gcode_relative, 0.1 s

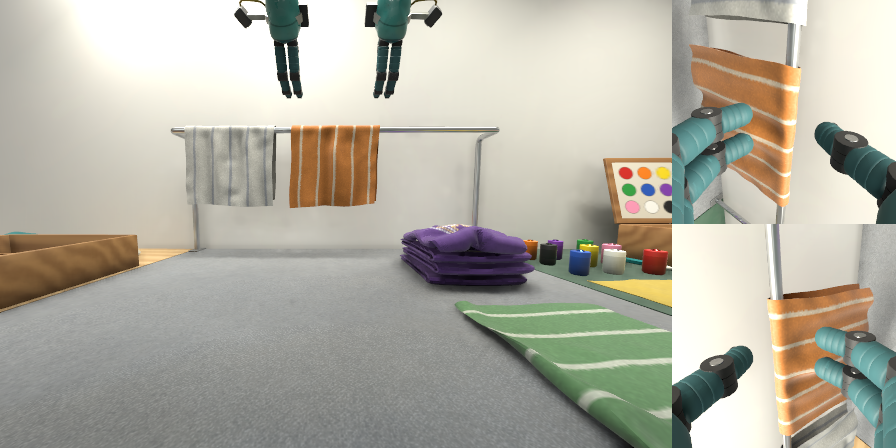R 724 -99 1187, 82 -1 -57, -57 1 -82, 42, tips 0 -30 146, 12 29 147, -12 29 147. L 725 89 1187, 82 -1 -57, 57 0 82, 42, tips 0 30 145, 12 -29 146, -12 -29 147. Base. Head 0 5. Camera 181 0 928, 100 0 -9, 0 -100 0

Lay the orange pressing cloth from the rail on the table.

T2 G91 G1 X0.0 Y0.0 Z0.0 A0.0 B0.0 C0.0 S41.7
